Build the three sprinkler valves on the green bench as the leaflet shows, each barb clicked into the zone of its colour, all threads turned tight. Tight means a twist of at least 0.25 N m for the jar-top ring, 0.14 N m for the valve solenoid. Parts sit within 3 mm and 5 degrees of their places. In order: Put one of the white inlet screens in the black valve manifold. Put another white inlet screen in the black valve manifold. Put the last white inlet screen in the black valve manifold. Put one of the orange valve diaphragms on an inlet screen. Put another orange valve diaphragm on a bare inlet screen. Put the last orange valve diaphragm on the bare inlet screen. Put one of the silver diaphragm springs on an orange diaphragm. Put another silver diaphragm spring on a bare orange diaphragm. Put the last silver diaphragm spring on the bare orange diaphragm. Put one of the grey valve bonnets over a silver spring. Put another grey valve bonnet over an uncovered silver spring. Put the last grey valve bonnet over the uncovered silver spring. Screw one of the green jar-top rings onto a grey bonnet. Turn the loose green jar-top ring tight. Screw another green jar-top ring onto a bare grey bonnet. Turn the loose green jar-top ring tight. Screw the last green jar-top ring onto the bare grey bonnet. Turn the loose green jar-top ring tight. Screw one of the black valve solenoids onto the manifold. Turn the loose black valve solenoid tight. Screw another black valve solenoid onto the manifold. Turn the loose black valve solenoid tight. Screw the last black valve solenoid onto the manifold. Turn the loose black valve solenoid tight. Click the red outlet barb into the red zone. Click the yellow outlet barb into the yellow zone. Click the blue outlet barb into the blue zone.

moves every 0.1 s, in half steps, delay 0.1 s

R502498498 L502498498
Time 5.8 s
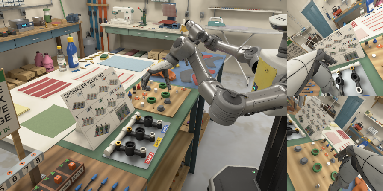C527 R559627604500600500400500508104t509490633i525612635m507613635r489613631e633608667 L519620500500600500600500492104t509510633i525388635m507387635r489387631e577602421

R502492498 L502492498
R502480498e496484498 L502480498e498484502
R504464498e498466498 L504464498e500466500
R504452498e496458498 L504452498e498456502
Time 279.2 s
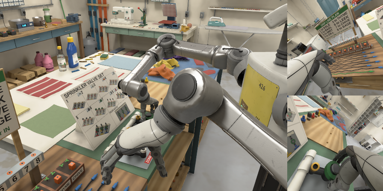C527 R510668509501600499546501589063t512511634i526591635m507591636r489544571e536579550 L498599344500600500600500503104t509510633i525388635m507387635r489387631e583574282

R501496501501394501500
R501496501501394501500
R501498501501394501500
R501498501500394503500
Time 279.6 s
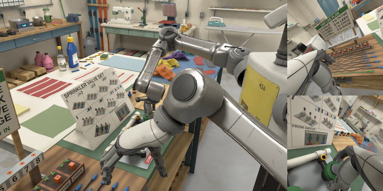C527 R510668509501600500476500597063t512511634i526591635m507591636r489544571e538573551 L498599343500600500600500503104t509510633i525388635m507387635r489387631e583574282

R503498500500394503500t500501500i500498500m500498500
R503498500499394501500t501504500i500495500m500495500
R501496501499394501500m500495500
R503496503497394503500t501504500i500495500m500495500
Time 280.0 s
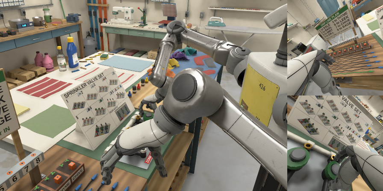C527 R510668509501600501413500550058t512513634i526588635m507588636r489544571e549566561 L498599344500600500600500503104t509510633i525388635m507387635r489387631e583574282

R504498502496402501500t501504500i500495500m500494500
R504496502497440503500t501504500i500495500m500499500
R503496500497478503500t500505500i499497500m500497499
Rt501517497i499491498m500491497r500500498
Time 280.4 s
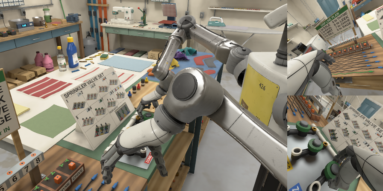C527 R510668509500600502400500494053t513516634i526585636m507585636r489544571e564561571 L498599344500600500600500503104t509510633i525388635m507387635r489387631e583574282

Rt502528494i498485498m500485496r500500497
R503498500497508500500t502531492i499484497m500485495r500500497
R501498499499546499500t502532492i498482497m499483495r500500497e462508481
R501498499500586500500t502531492r500500497
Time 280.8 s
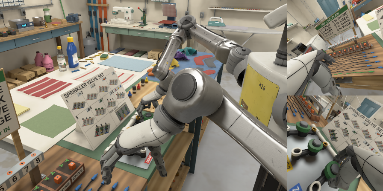C527 R510668509501600500400501509049t513518634i526584635m507584635r489544567e562562570 L498599344500600500600500503104t509510633i525388635m507387635r489387631e583575282

R500498497501602501500t502531493r500500497
R500498497501606501500t502531492r500500497e410532439
R501498499501608499500t502532492r500501497
R501498499501608499500t502532492i499483497m500484496r500501497
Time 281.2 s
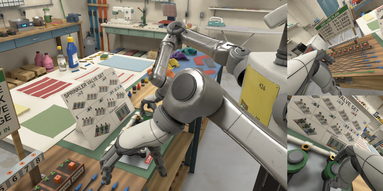C527 R510668509500600499429500570049t513518634i525584635m506583635r489544564e549567562 L498599344500600500600500503104t509510633i525388635m507387635r489387631e583574282

R501498499503608500500t502532492
R501498499503606500500t502532492r500501498e456536456
R501498499501606499500t502532492
R500498500500606500500t502532492r499501499
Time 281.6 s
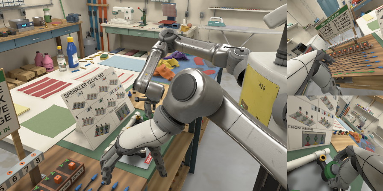C527 R510668509500600500502500600049t513518634i526584635m506583635r489545561e538575552 L498599344500600500600500503104t509510633i525388635m507387635r489387631e583574282

R501498501500606500500t502532492r499501499
R501498501500606500500t502532492
R501498501500606500500t502532492
R501498501500606500500t502532492e512524516
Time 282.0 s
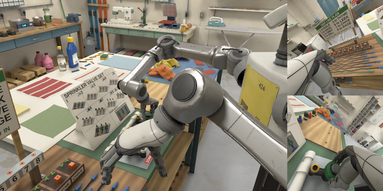C527 R510668509500600500580500560049t513518634i526583635m506583635r488546560e537585551 L498599344500600500600500503104t509510633i525388635m507387635r489387631e584574282

R501498501499608501500t502532492
R501498501499608501500t501532492
R503498503497606500500t501532492
R503498503499606501500t501532492
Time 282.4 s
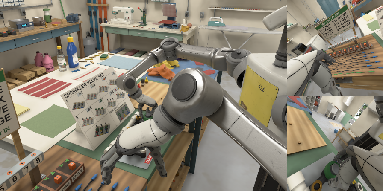C527 R510668509500600500600500493049t513518634i526583635m506583635r488546560e542588556 L498599344500600500600500503104t509510633i525388635m507387635r489387631e583575282

R504498502500606500500t501532492
R504498502499606501500t501532492
R504498502499608501500t501533492e575486553
R504498502499608501500t501533492m500485496
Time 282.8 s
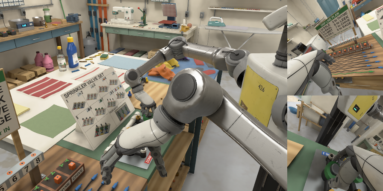C527 R510668509500600501564501423049t513517634i526583635m506583635r488546560e555589568 L498599344500600500600500503104t509510633i525388635m507387635r489387631e583575282

R504498502497606503500t501533492
R504498502497606503500t501533492
R504498502499606501500t501533492
R504498502499600501500t501525495i498488498m500488497
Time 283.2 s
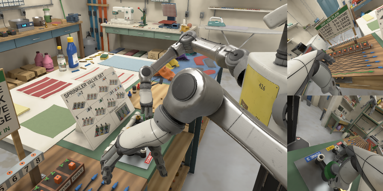C527 R510668509500600501488501401049t513517634i526583635m507583635r488546560e571583577 L498599344500600500600500503104t509510633i525388635m507387635r489387631e583574282

R506498500497564503500t500508499i499496499m500496499
R506498500499524501500t500499500i500501500m499500500
Rm500501500
R504498499500492500500t500499500
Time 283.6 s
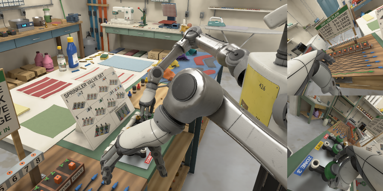C527 R510668509500600500451500413053t513516634i526585635m506584636r488546560e578577580 L498599344500600500600500503104t509510633i525388635m507387635r489387631e583575282

R503498500501454501500i500501500
R503498500500414500500t500497500i500502500m500502500
R501500501500396500500t499494500i500506500m500506500r500499503e436540473
R500500500500394500500i500506500m501507499r500499506
